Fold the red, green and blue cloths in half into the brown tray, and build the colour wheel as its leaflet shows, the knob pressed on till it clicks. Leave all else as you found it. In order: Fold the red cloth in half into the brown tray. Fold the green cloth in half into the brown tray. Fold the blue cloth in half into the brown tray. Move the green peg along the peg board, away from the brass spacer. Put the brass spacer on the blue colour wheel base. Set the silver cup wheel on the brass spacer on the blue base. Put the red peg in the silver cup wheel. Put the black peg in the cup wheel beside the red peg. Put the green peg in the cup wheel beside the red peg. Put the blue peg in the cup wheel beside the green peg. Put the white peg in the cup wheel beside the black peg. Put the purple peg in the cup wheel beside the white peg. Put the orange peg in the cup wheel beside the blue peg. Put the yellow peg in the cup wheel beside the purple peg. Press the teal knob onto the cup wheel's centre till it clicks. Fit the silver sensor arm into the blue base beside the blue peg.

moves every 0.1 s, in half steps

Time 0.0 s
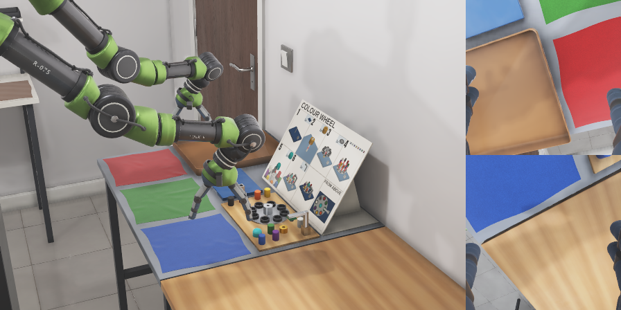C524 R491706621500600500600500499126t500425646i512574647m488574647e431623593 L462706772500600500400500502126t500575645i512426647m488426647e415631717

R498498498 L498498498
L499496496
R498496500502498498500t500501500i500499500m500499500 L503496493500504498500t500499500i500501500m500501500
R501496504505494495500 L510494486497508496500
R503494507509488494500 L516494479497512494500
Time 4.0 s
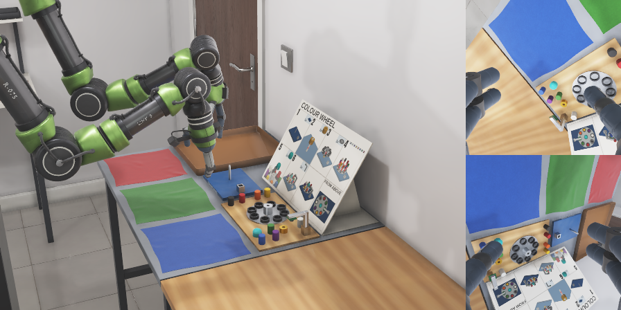C524 R478671633488580559458442570085t500449646i512551647m488551647e401644583 L485673679493595469539531587085t500551646i512449647m488449647e401646680

R471478475493464483500t500509500i500492500m500492500 L475474452503540495500t500494500i500504500m500504500
R471478473491464483500t500501500i500499500m500499500 L473474452505540495500t500499500i500501500m500501500
R471478473489464484500t500506500i500495500m500495500 L473472454505538493500t500492500i500508500m500508500
R472478471489464484500t500498500i500500499m500500499 L472472456505538493500t500500499i500503500m500503500
R472476469488466482500t500499500 L470472459503538493500t500495499i500503500m500503500
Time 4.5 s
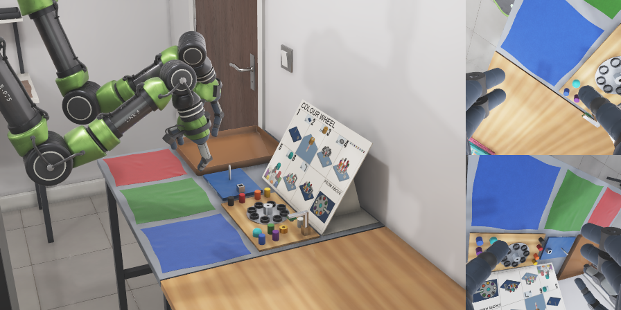C524 R472666626483586548431455557074t500455646i512546647m488546647e396646581 L479667668489597476566525571074t500545646i512454647m488454647e397647678

R473476466487466482500i500499500m500499500 L468472461505538493500t500502500
R473476466487466484500t500500499 L468472461505538493500t500499500
R473476466485466485500t500502499i500497500m500497500 L468472461506538491500t500501500i500502500m500502500
R473478464485466485500t500507499i500494500m500494500 L469474463506538491500t500499500i500501500m500501500
R475476462483468483500t500503500i500498500m500498500 L469472465506538491500t500498500i500502500m500502500
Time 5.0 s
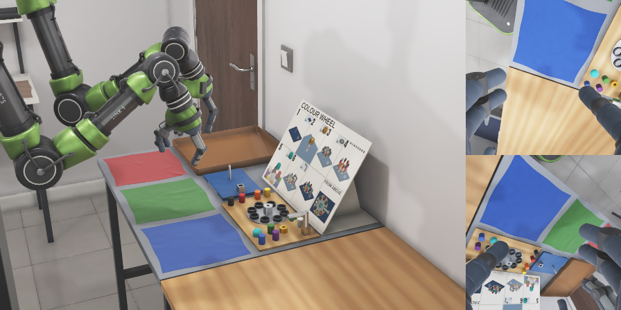C524 R467661619484592536415469542071t500456645i512543646m488543646e391648579 L473662661489598483584518552073t500545645i512455647m488455647e392648676

R477474462483468483500t500508500i500493500m500493500 L467472467507538493500t500492500i500505500m500505500
R476474460483468483500t500499500i500499500m500499500 L468472469507536493500t500498500i500501500m500501500
R478474459481468483500t500500501 L468470471506536491500t500492499i500507499m500507499
R478472457481470483500t500498500i500501500m500501500 L468470471506536489500t500501500i500502500m500502500
R478470457479470484500t500501500i500499500m500499500 L467470474508536488500t500499500i500501500m500501500
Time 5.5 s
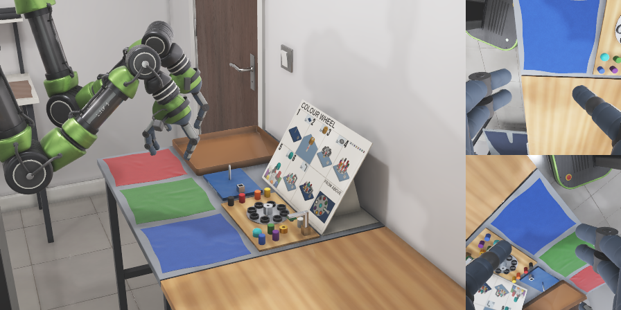C524 R462656610490598519404485523064t500459646i512540646m488540646e386649577 L467656654492599492596510527061t500538645i512460646m488460646e387649675

R478470459479472486500t500504500i500497500m500497500 L467472476508536490500i500501500m500501500
R481472461479474486500t500507500i500495500m500495500 L469472477508534490500i500501500m500501500
R484476466481478487500t500502500i500498500m500498500 L474476482506528491500t500497500i500502500m500502500
R486478470484482491500t500499500i500501500m500501500 L477480486505522493500t500499500
R490484478489486494500i500501500m500501500 L482486491503516495500t500501500
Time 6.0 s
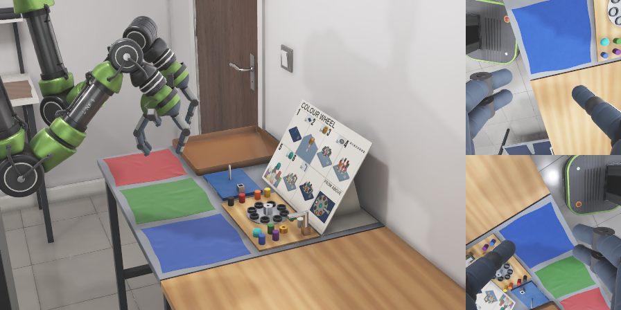C524 R459650600498600503400498505058t500462645i512537646m488537646e382650575 L461650650499600499600501503060t500538645i512461647m488461647e383650675

R493488485493492495500i500501500m500501500 L488488492503512495500t500501500
R495494493495496497500
R495496497498498498500 L496496499
hold
hold
hold
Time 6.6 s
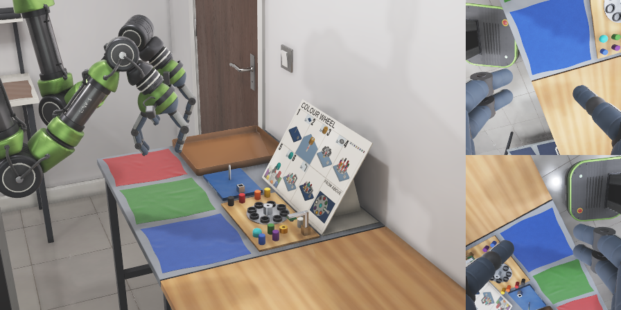C524 R458649599500600500400500502060t500461646i512538646m488538646e381650575 L460649649501600500600499499061t500539645i512462647m488461647e382650675

hold
hold
L496498499
R496498501
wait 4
B499505502
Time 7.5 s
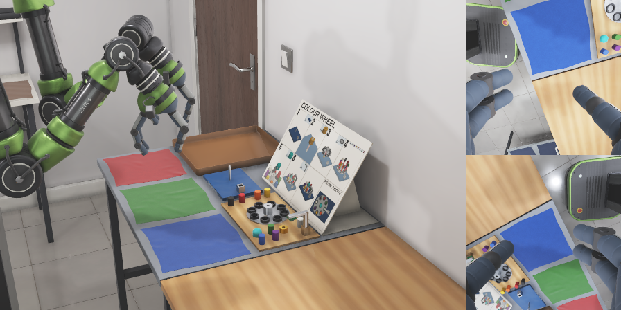C524 R458649599500600500400500502060t500461646i512538646m488538646e381650575 L459649649501600500600499499060t500539645i512462647m488461647e382650675

B498512505
B497520509
B495528513
B494536517
B493542520
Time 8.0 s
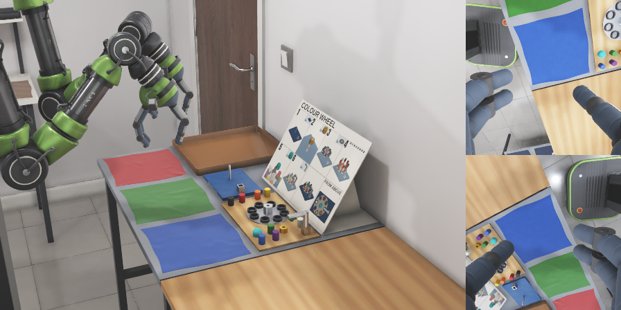C524 R457649614500600500400500498060t500461646i512538646m488538646e381650588 L457649664500600501600499503060t500539645i512462647m488462647e378650688

B492548522
B490554524
B489559527
B488562529
B488565530
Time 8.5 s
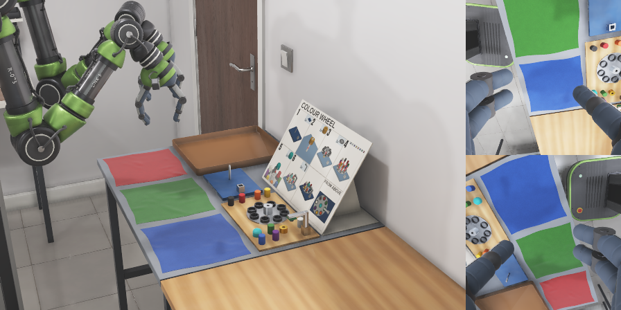C524 R453649654500600500401500489060t500461646i512538646m488538646e378650620 L447649703500600501599500512060t500539645i512462647m488462647e367650719

B488567531
B488568532
B487568532
B487568531
B488566530
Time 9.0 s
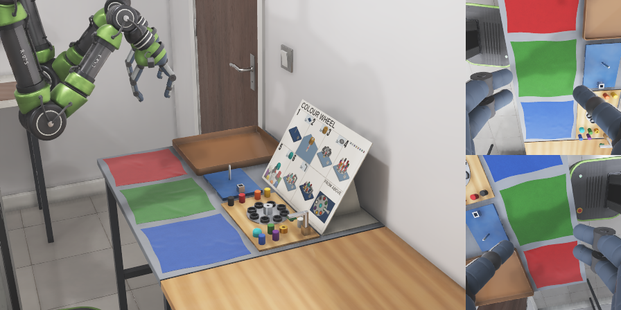C524 R441649702500600500403500477060t500461646i512538646m488538646e372650659 L430649751500600500597500523060t500539645i512462647m488462647e349650757

B489562529
B490558527
B490554525
B491549522
B492543520
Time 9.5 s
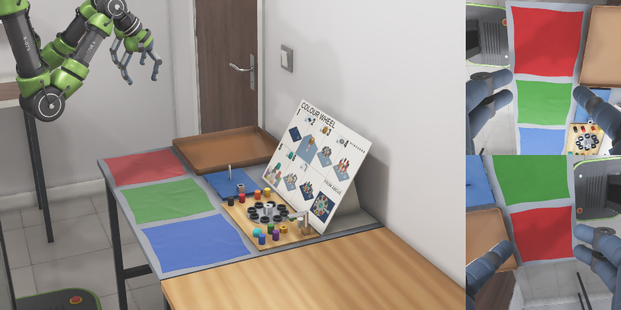C524 R428649741500600500405500468060t500461646i512538646m488538646e363650692 L412649789500600500594500533060t500539645i512462647m488462647e330650786

B494536517
B495528513
B497520509
B498512506
hold
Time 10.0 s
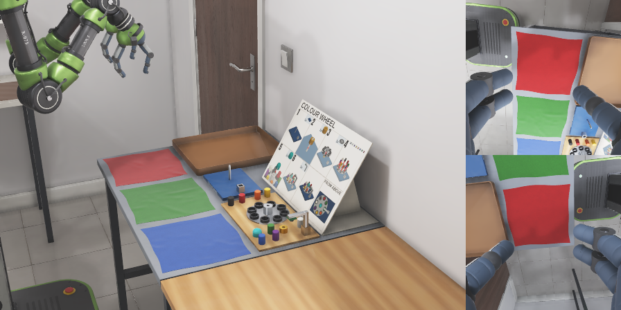C524 R420649758500600500407500464060t500461646i512538646m488538646e358650706 L402649805501600500593499537060t500539645i512462647m488462647e321650799

hold
hold
hold
hold
hold
